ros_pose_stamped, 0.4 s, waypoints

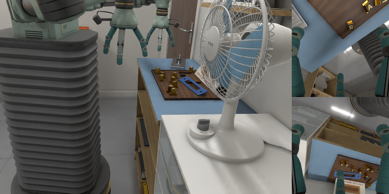R 385 -240 199, 0 0 -100, 0 100 0, 142, tips 0 -82 147, 71 41 147, -71 41 147. L 509 200 151, 0 0 -100, 0 -100 0, 142, tips 0 82 147, 71 -41 147, -71 -41 147. Base. Camera 501 -1013 391, -4 91 -41, 100 6 5
right_pose: {position: {x: 0.3848, y: -0.2397, z: 0.1988}, orientation: {x: 0.000, y: -1.000, z: 0.000, w: 0.002}}
right_gripper: {position: 0.1421}
right_thumb: {thumb_x: 0.0000, thumb_y: -0.0818, thumb_z: 0.1467}
right_index: {index_x: 0.0707, index_y: 0.0408, index_z: 0.1468}
right_middle: {middle_x: -0.0707, middle_y: 0.0408, middle_z: 0.1467}
left_pose: {position: {x: 0.5085, y: 0.2001, z: 0.1514}, orientation: {x: 1.000, y: 0.000, z: -0.002, w: 0.000}}
left_gripper: {position: 0.1421}
left_thumb: {thumb_x: 0.0000, thumb_y: 0.0820, thumb_z: 0.1466}
left_index: {index_x: 0.0711, index_y: -0.0410, index_z: 0.1465}
left_middle: {middle_x: -0.0711, middle_y: -0.0410, middle_z: 0.1465}
base: {forward: 0.0000, left: 0.0000, turn_left: 0.000}

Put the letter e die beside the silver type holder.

right_pose: {position: {x: 0.3842, y: -0.2401, z: 0.1990}, orientation: {x: 0.000, y: -1.000, z: 0.000, w: 0.001}}
left_pose: {position: {x: 0.5080, y: 0.1997, z: 0.1520}, orientation: {x: 1.000, y: 0.000, z: 0.000, w: 0.000}}
base: {forward: 0.0221, left: 0.0264, turn_left: -0.215}
